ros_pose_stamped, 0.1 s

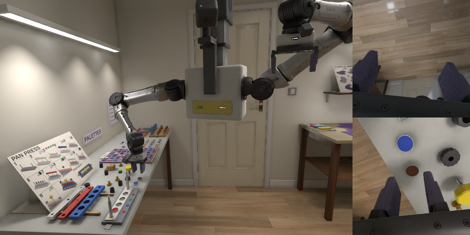R 259 -375 847, 0 0 -100, 19 -98 0, 38. L 341 336 1347, 0 0 -100, 0 -100 0, 94. Base. Camera 1069 288 1333, -88 -44 -19, -44 90 -5
right_pose: {position: {x: 0.2589, y: -0.3751, z: 0.8465}, orientation: {x: -0.996, y: -0.093, z: 0.001, w: 0.002}}
right_gripper: {position: 0.0380}
left_pose: {position: {x: 0.3415, y: 0.3363, z: 1.3473}, orientation: {x: -1.000, y: -0.001, z: 0.000, w: 0.000}}
left_gripper: {position: 0.0940}
base: {forward: 0.0000, left: 0.0000, turn_left: 0.000}

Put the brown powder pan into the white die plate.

right_pose: {position: {x: 0.2596, y: -0.3758, z: 0.8255}, orientation: {x: -0.997, y: -0.080, z: 0.000, w: 0.003}}
left_pose: {position: {x: 0.3417, y: 0.3362, z: 1.3475}, orientation: {x: -1.000, y: -0.001, z: 0.000, w: 0.000}}
base: {forward: -0.0001, left: 0.0000, turn_left: 0.000}
